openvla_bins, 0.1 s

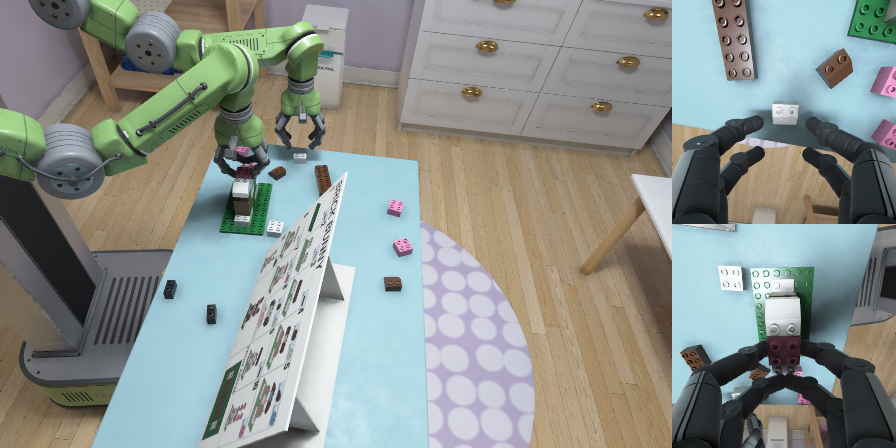R -196 -124 977, -7 56 83, -100 -8 -3, 25, tips 18 -20 146, 18 21 146, -18 6 141, -18 -4 141. L -90 -212 1144, -7 65 75, -99 2 -11, 42, tips 19 29 147, 18 -29 147, -18 -29 147, -18 29 146. Base. Camera 1498, 7 -66 -75

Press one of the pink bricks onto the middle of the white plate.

127 127 129 128 128 128 19 128 128 128 128 128 128 128 128 128 128 128 128 128 128 128 128 128 128 85 128 128 128 128 128 128 128 128 128 128 128 128 128 128 128
